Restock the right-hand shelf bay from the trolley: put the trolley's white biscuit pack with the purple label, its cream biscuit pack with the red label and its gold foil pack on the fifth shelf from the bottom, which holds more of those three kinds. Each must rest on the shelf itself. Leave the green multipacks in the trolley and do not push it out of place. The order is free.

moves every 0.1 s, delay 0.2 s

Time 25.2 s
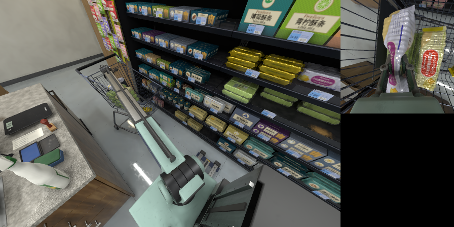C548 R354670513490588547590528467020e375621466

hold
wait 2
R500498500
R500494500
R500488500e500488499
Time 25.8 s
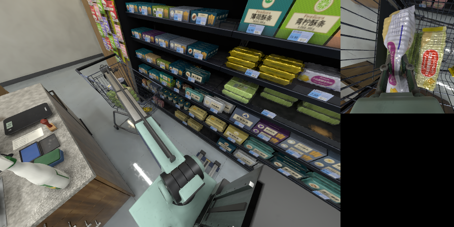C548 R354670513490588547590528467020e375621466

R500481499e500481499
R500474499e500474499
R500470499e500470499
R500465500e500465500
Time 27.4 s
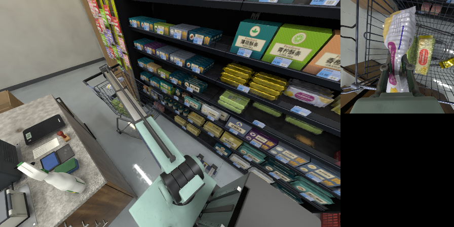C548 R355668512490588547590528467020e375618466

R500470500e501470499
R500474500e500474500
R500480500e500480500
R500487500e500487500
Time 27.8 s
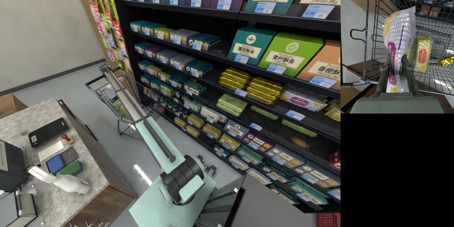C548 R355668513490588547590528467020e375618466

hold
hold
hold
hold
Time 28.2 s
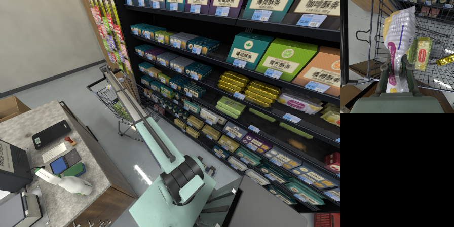C548 R355669513490588547590528467020e375620466

R505493489
R511487477500500501500
R518481461501500502500
R523478451502500503500
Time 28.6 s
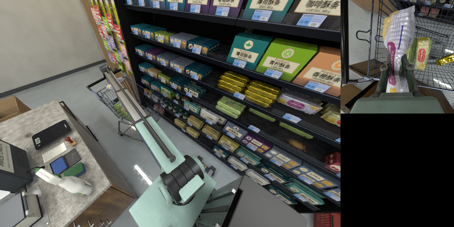C548 R356668510490588547590528467020e377619463

R525478444503499504500
R527478442503499504500
R528479441503499505500
R528480440503499505500
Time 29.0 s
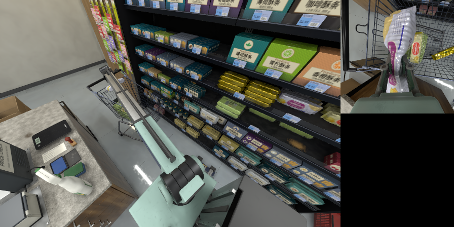C548 R364661493486586549589532469020e387613445

R528482440504499506500
R528482440504499506500
R529482440504498506500
R529482440503498506500
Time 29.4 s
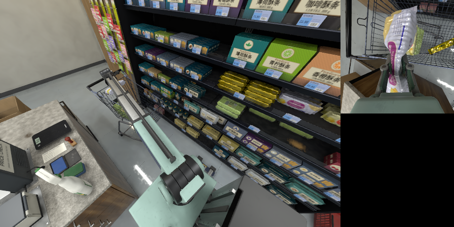C548 R373655473480583553587539471020e400610423

R528483440503498506500
R528484440504499507500
R528485440504498507500
R529485439504498507500
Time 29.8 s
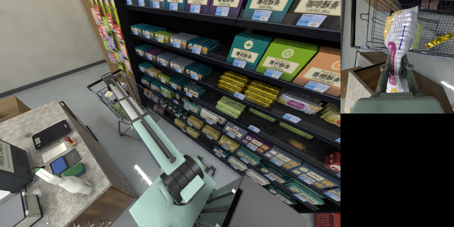C548 R383649453473579555585547475020e414607402

R529485439504498507500
R529485440504498507500
R529485440504498507500
R529486440504498506500
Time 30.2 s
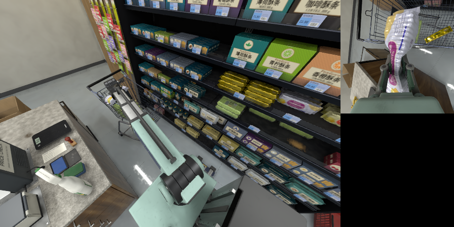C548 R393644432465573558581555479020e428606380

R529487439503498506500
R529489441502499505500
R526491448
R521493459501499502500
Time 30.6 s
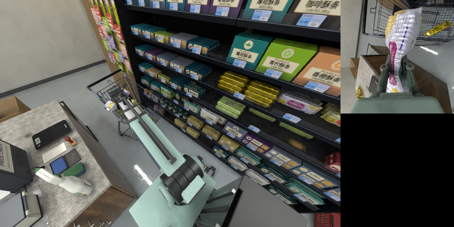C548 R403640412459568560577561483020e442605359

R513496474
hold
R502499496500500500500
hold
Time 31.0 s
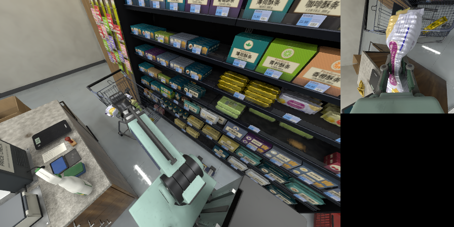C548 R408638401458567561576563484020e449605349

hold
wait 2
B500499497
B500496487
B500492473
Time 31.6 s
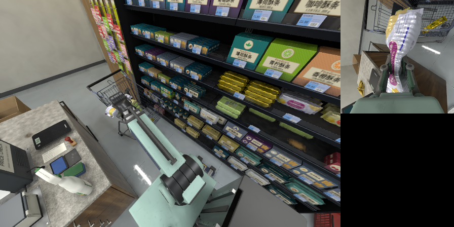C548 R408638401458567561576563484020e449605349

B500488459
B501484447
B501481437
B502480430
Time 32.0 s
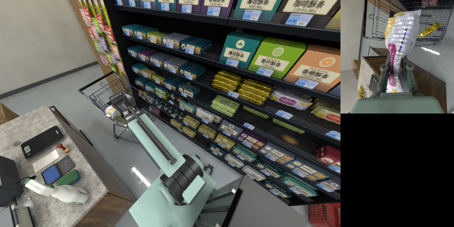C548 R408638401458567561576563484020e451605351

B504479427
B505480426
B505481428
B505483434
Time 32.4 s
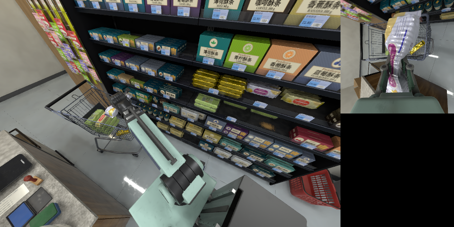C548 R408638401458567560576563484020e452605352

B506485442
B506489453
B504492465
B502495479
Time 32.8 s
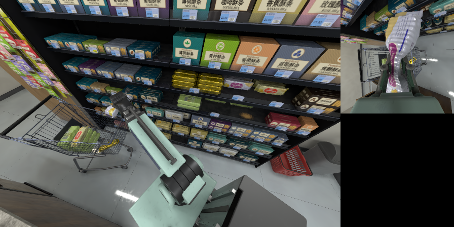C548 R408638401457567560576563484020e450605350

hold
hold
hold
hold
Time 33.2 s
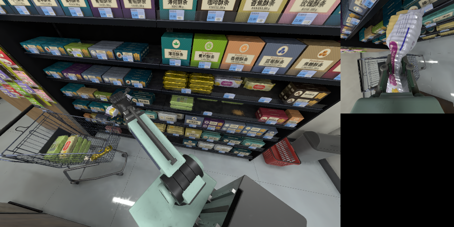C548 R408638401458567561576563484020e449605348

hold
hold
hold
hold
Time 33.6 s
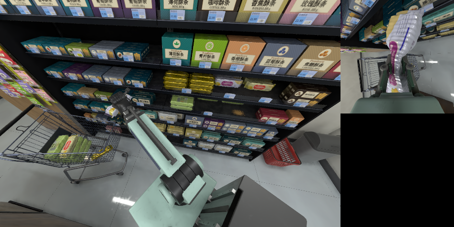C548 R408638401458567561576562484020e449605348

R511500508500501500500
R524500517499503499500
R543500524496507498500
R556499524492511497500
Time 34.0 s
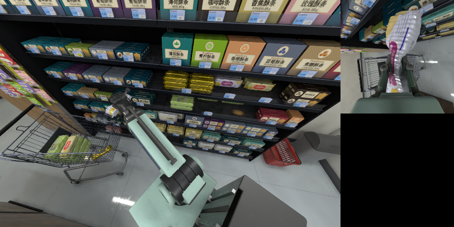C548 R410638402458567561576562483020e451605350

R563499517487514497500
R565499509484515498500
R566500503482515498500
R568500500481514498500
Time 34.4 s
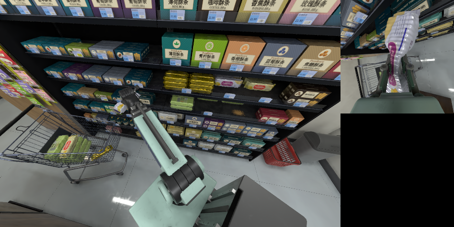C548 R428638409467575558575558468020e462601357

R571501501482514498500
R572502502484513498500
R573504503486513498500
R573505503488513497500
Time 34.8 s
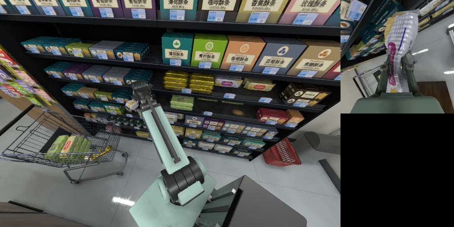C548 R451638410477586546569548445020e476596363

R573505503490514497500
R573506502491515496500
R573506500491515496500
R573506498492515496500
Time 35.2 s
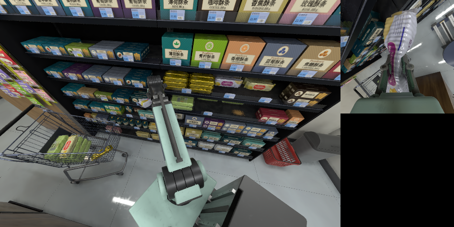C548 R475640412485592537560538430020e491595368

R573506495492515496500
R573507493493516496500
R572507490493516495500
R572507488493516495500
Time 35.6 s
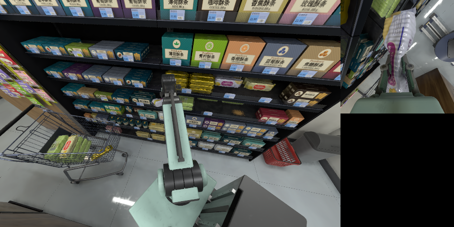C548 R499642411494595529548528417020e507596371

R571506485493516496500
R571506483493517496500
R570506480494517496500
R570506478494517496500
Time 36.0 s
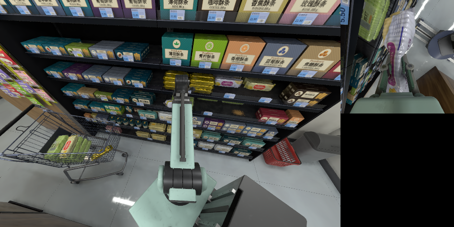C548 R523645407503597522533520408020e522597371

R569506475494517496500
R568506473494517496500
R567505471495518496500
R566505469496518496500
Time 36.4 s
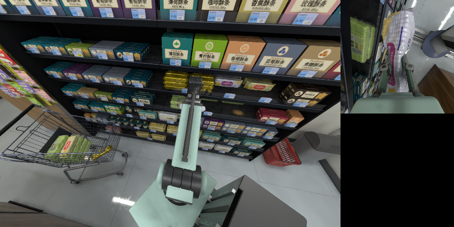C548 R547647400510598514515512402020e537598368

R565504468497518496500
R565505466497518496500
R564504465498518495500
R564504465500518495500
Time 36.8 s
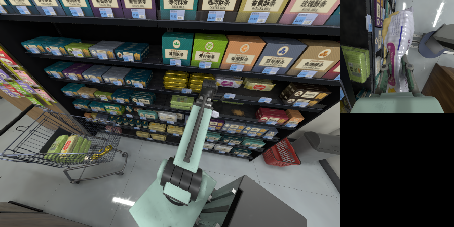C548 R569649390516599507495508400020e552600363

R564503466502518493500
R565502469504518492500
R565499477508516490500
R562496487512514488500
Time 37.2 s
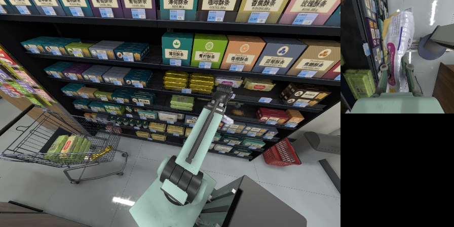C548 R591650378522597504475509404020e566601355

R555491500516510486500
R546487513519507485500
R535483524521503485500
R527479532521501486500
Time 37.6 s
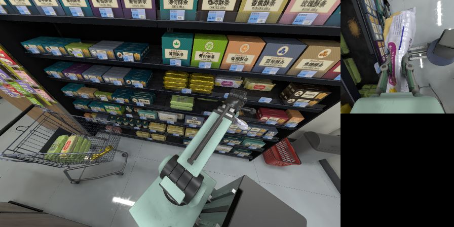C548 R611649375535593513463526411020e575602349

R520475537522499487500
R514472540522498487500
R509470542523497488500
R504468542523496488500
